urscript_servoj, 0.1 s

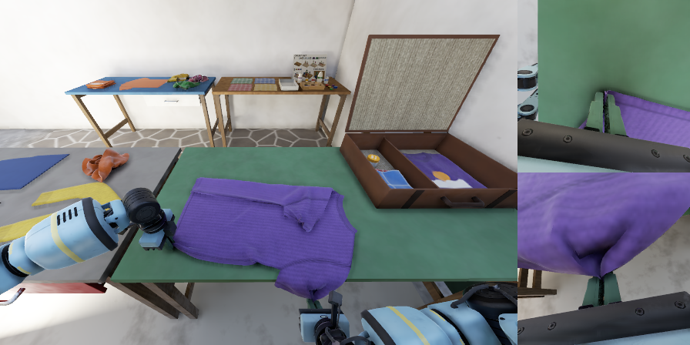R joints 64 41 -115 127 -14 -89 -70, 306 -161 735, 67 0 -74, 0 -100 0, 4. L joints 69 54 -66 106 65 -86 -42, 444 298 816, 0 -1 -100, 100 2 0, 5. Torso joints 455. Base. Head 0 41. Camera 168 0 1379, 75 0 -66, 0 -100 0
servoj([1.1169, 0.7095, -2.0005, 2.2213, -0.2529, -1.5503, -1.2288]) # right
rq_move(246) # right
servoj([1.2094, 0.9468, -1.1523, 1.8448, 1.1422, -1.4958, -0.7279]) # left
rq_move(244) # left
set_torso([0.455])
set_base([0.000, 0.000, 0.0000])
set_head([0.0001, 0.7208])

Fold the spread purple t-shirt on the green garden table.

servoj([1.1565, 0.7426, -1.9591, 2.3035, -0.0897, -1.5476, -1.2805]) # right
rq_move(243) # right
servoj([1.2116, 0.9467, -1.1506, 1.8449, 1.1448, -1.4991, -0.7281]) # left
rq_move(239) # left
set_head([0.0001, 0.7192])
